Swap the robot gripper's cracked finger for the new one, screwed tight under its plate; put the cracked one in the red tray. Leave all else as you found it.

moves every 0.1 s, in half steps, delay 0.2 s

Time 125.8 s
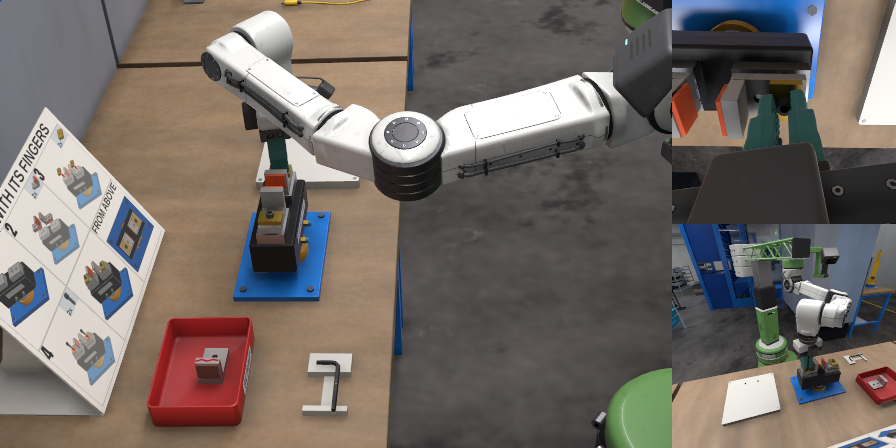C540 R456752586500600500498500600012e507705523

R500500503500622500500
R500500503500622500500e499492502
R502502501500620500500
R502502501500620500500e501490496
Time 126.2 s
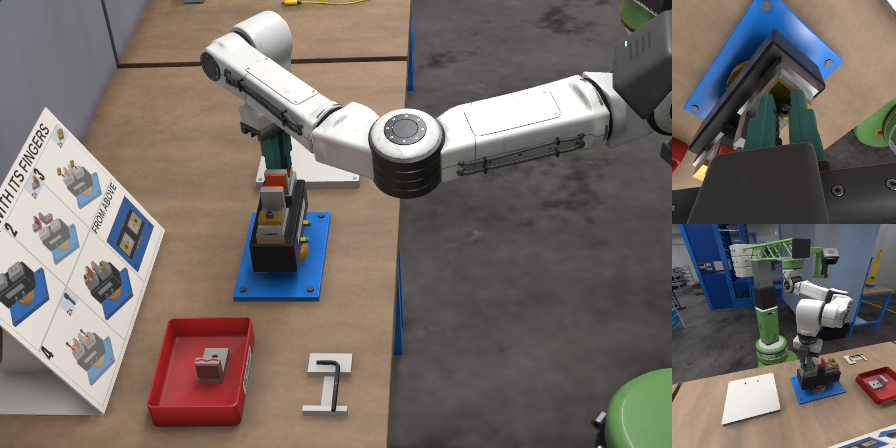C540 R456752586500600500577500564013e507704522

R502502501500620500500
R500502500500620500500
R498502499500620500500e500496500
R498502499500620500500
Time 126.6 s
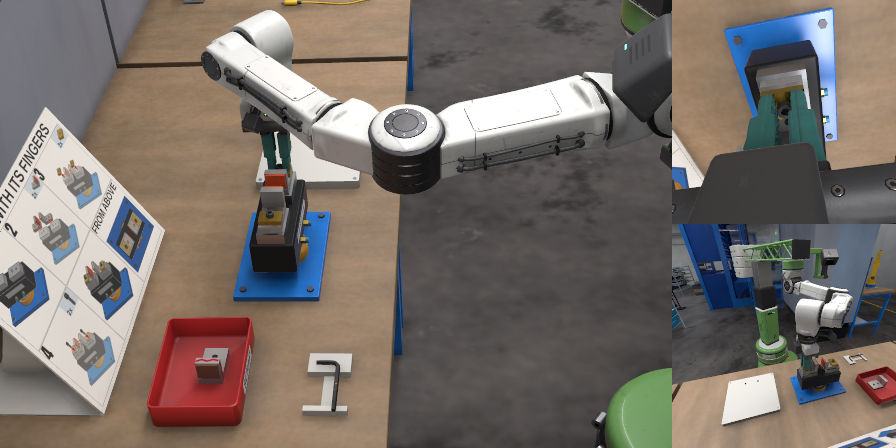C540 R456752587500600500598500482013e507702522

R497502500502620501500
R499502502502622501500e501494496
R499502502502622501500
R499502502502622501500
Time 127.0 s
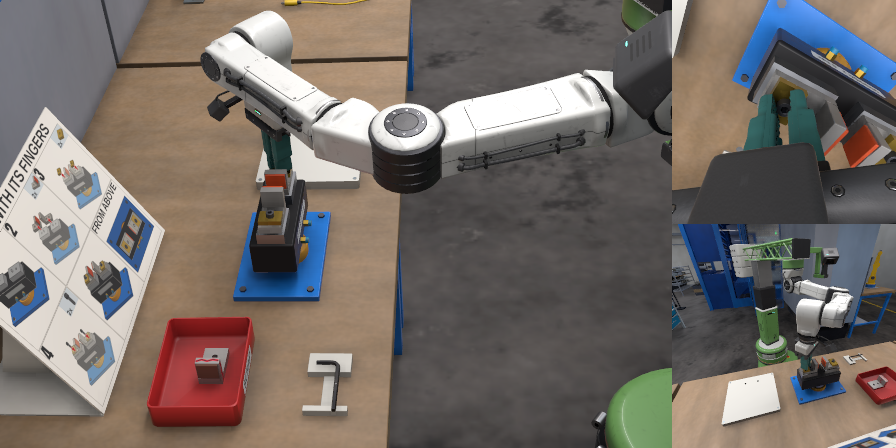C540 R456752586501600500549500413013e507701522

R500502503500620500500e501494498
R500502503500612500510
R500502503500572500506
hold
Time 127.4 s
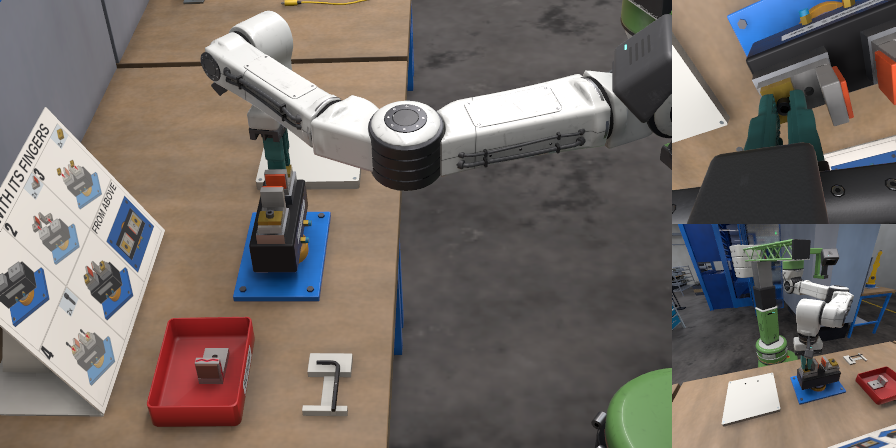C540 R456752586500600499465499406012e507700522

R500502503500506500500
hold
hold
hold
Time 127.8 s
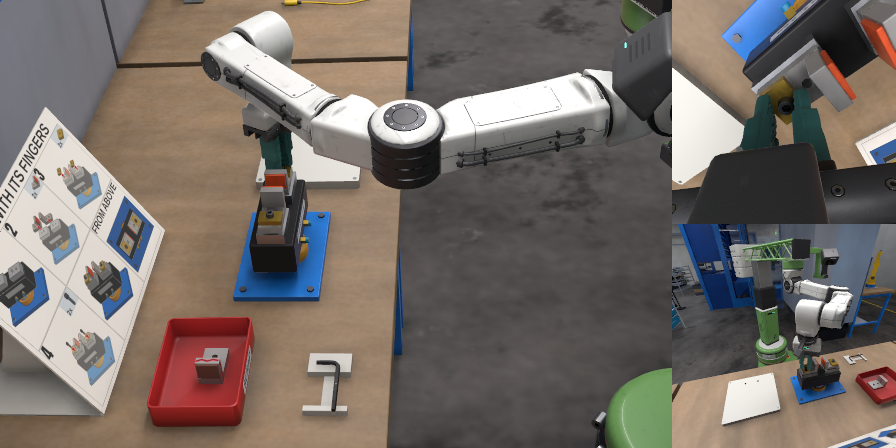C540 R456752587500600499445499417018e506700522

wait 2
R503500500500452500500
R503500500502402501500e501502496
R500498500502382501500
R498496499500380500500
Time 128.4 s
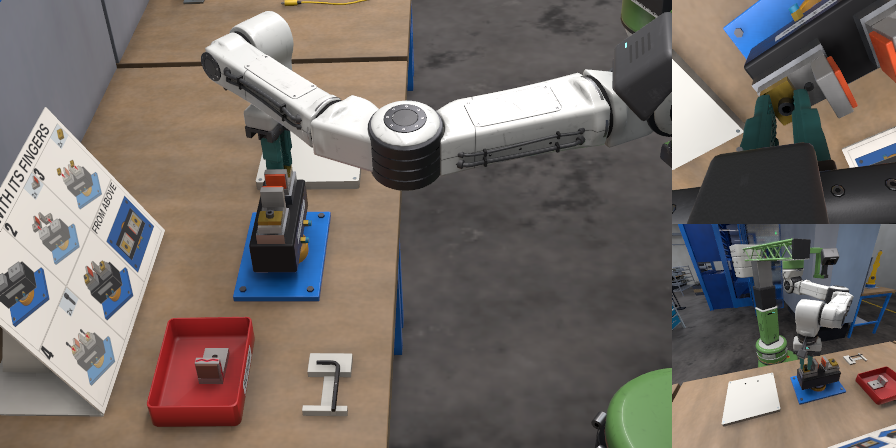C540 R456752587500600500466500406018e507700522

R500500500501380498500e500504500
R500500500500380500500
R500498500500380500500
R500498503500382500500e499504504
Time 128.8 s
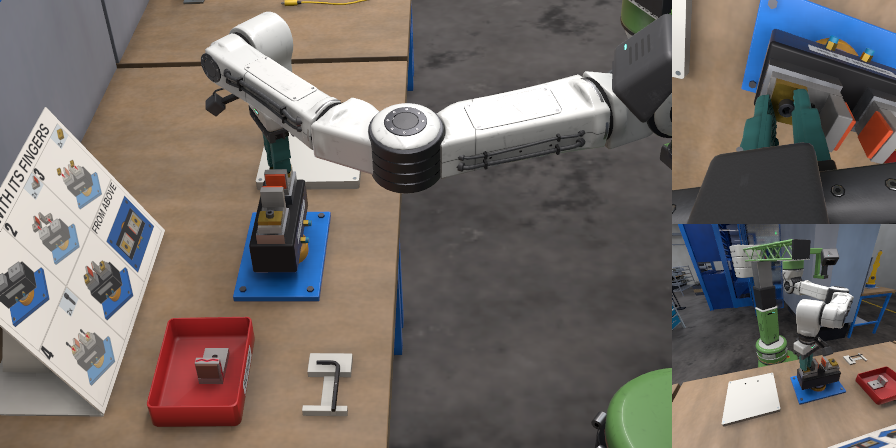C540 R456752586500600500550500413018e507701522

R500500500500382500500
R502500501500380500500e501500498
R501502498501380498500
R500496500500380500500
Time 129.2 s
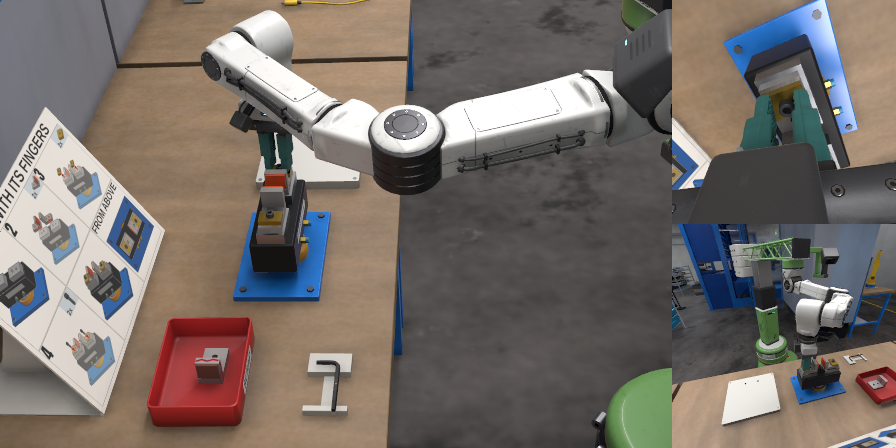C540 R456752587500600500598500483018e507702522

R500498500498380499500e500504503
R502500501500382500500
R500500500500380500500e501502498
R500500500501380498500
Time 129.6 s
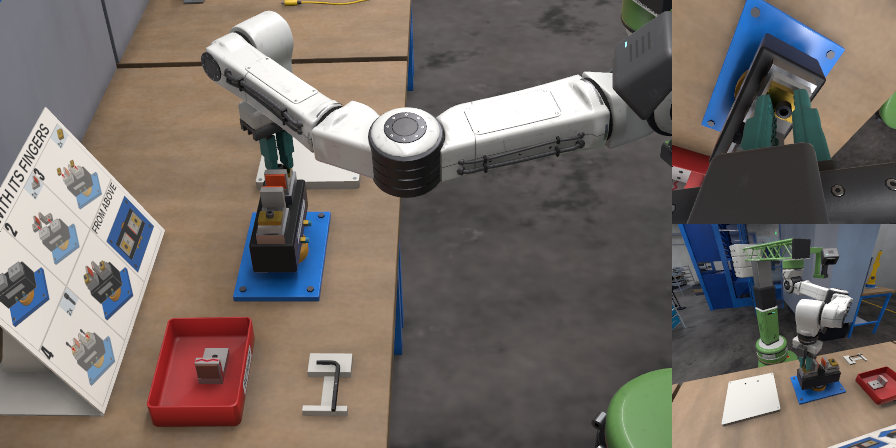C540 R456752587500600500576500565018e507703522

R500498500501380498500
R500498500500380500500e501504498
R502500501500382500500
R500498500500382500500
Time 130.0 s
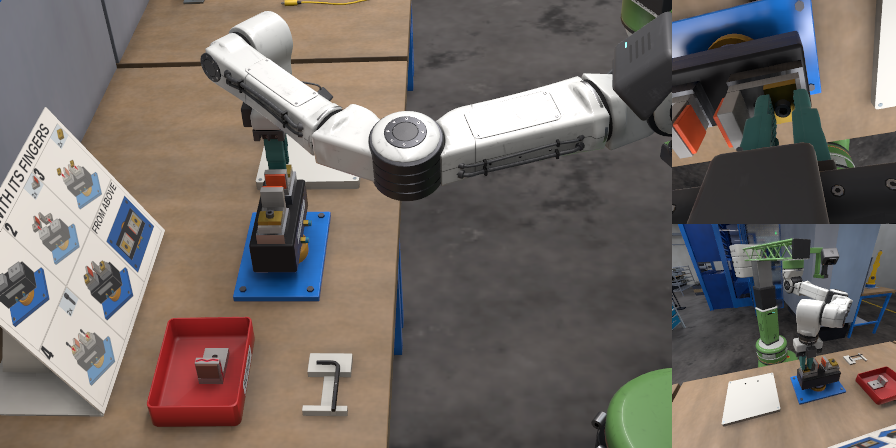C540 R456752587500600500499500600018e507705522

R500500500500380500500
R500500500500380500500e500508503
R502498501500380500500
R500498500500380500500e502508501
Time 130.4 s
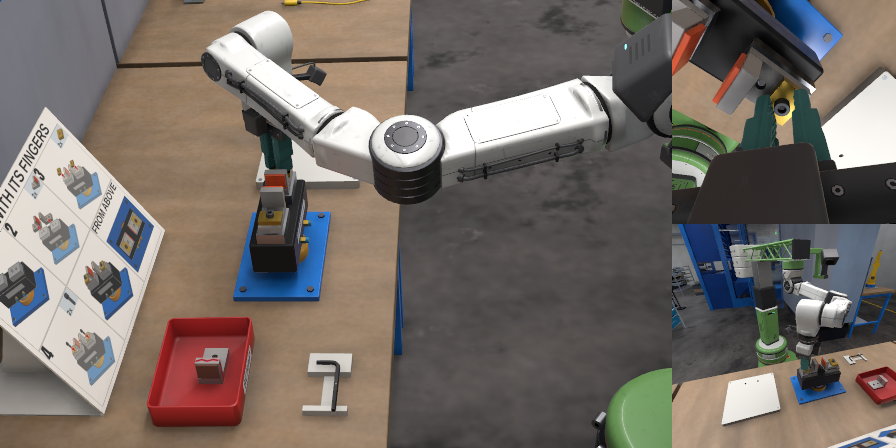C540 R456752587500600500423500563018e507706523

R501500498500380500500
R501498498500388500482e501504498
R500500500500430500500
R500500500500474500500
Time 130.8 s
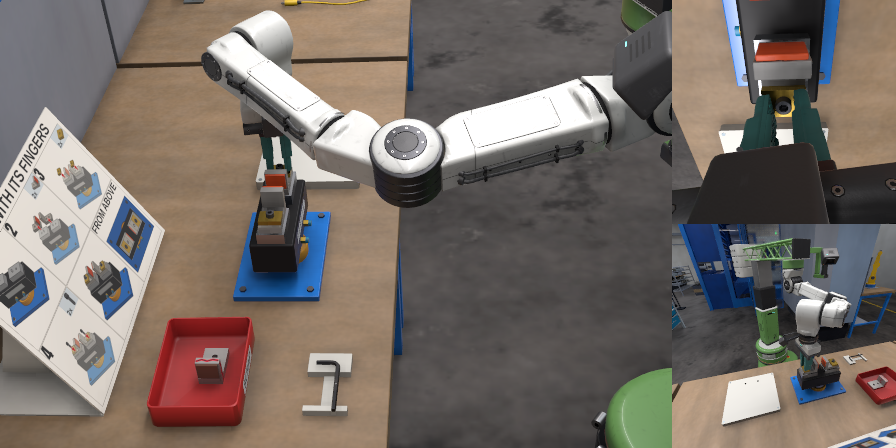C540 R456752586500600500402500481018e507708524

hold
hold
hold
hold
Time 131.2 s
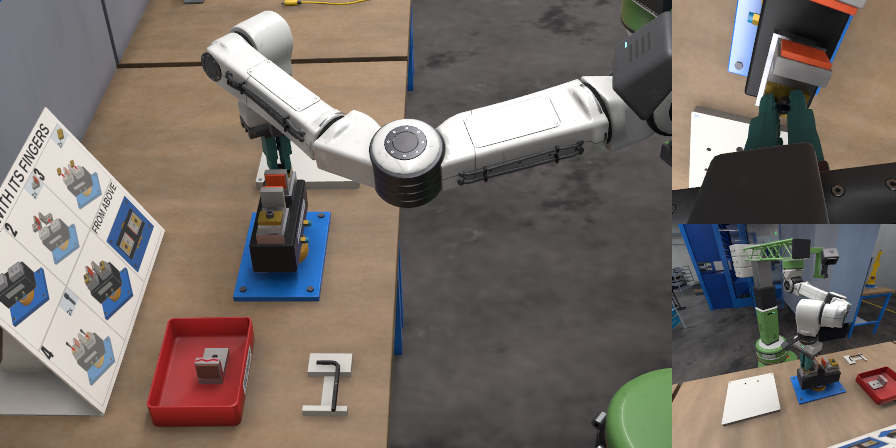C540 R456752587500600500408500461011e507708524

hold
R500500500500548500500
R500500500500596500500
R500500500500618500500e500490497
R500500500500620500500
R498500499500620500500
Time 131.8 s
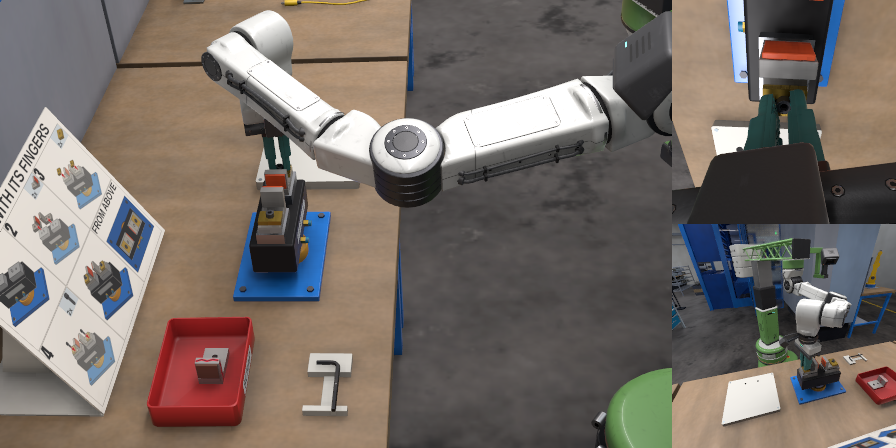C540 R456752587500600500400500494012e507708524

R498500499500620500500e500488497
R497500500502620501500
R499500502502620501500
R499500502502620501500e500490497
